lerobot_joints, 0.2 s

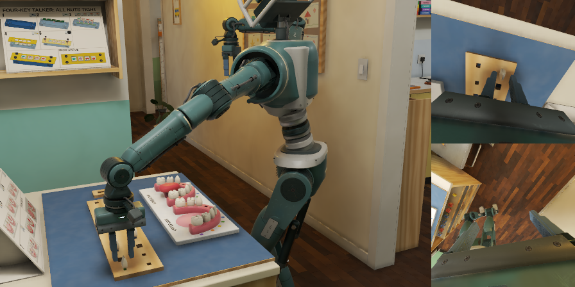R joints -5 115 23 119 -60 91 -144, 335 -345 1165, 0 0 -100, 0 -100 0, 110. L joints 52 85 -95 41 -55 61 -100, 237 757 844, 2 -1 -100, 73 69 0, 28. Torso joints 442. Base. Camera -327 1579 1371, 35 -90 -26, -93 -36 -2
{"right_j1.pos": -5.3, "right_j2.pos": 115.4, "right_j3.pos": 23.0, "right_j4.pos": 118.9, "right_j5.pos": -59.8, "right_j6.pos": 91.5, "right_j7.pos": -144.3, "right_grip.pos": 100, "left_j1.pos": 52.1, "left_j2.pos": 85.3, "left_j3.pos": -95.1, "left_j4.pos": 41.1, "left_j5.pos": -55.4, "left_j6.pos": 61.1, "left_j7.pos": -100.2, "left_grip.pos": 25, "t1.pos": 441.9, "forward.pos": 0.0, "left.pos": 0.0, "turn_left.pos": 0.0}

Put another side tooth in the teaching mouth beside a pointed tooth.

{"right_j1.pos": -5.3, "right_j2.pos": 115.4, "right_j3.pos": 23.0, "right_j4.pos": 118.9, "right_j5.pos": -59.8, "right_j6.pos": 91.5, "right_j7.pos": -144.3, "right_grip.pos": 100, "left_j1.pos": 49.3, "left_j2.pos": 82.8, "left_j3.pos": -95.8, "left_j4.pos": 38.3, "left_j5.pos": -52.1, "left_j6.pos": 59.2, "left_j7.pos": -101.9, "left_grip.pos": 25, "t1.pos": 442.0, "forward.pos": 0.0, "left.pos": 0.0, "turn_left.pos": 0.0}
